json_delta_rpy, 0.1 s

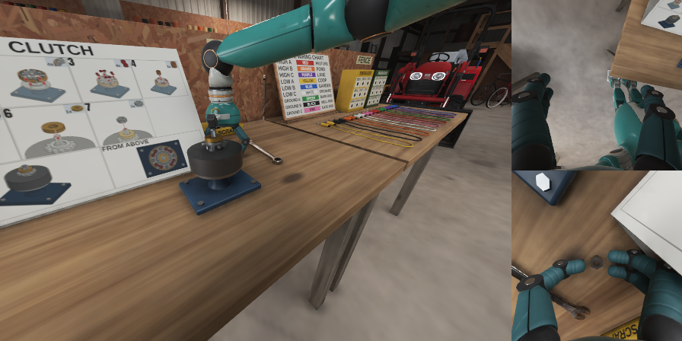R 549 -334 4, 0 0 -100, 80 60 0, 28, tips 0 -23 129, 12 22 130, -12 22 130. L 445 355 426, 0 0 -100, 0 -100 0, 126, tips 0 75 145, 12 -74 147, -12 -74 147. Base. Head -46 30. Camera 171 -65 213, 60 -62 -50, -72 -70 0

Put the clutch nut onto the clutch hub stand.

{"right": {"position": {"x": 0.0, "y": 0.2, "z": -0.9}}}
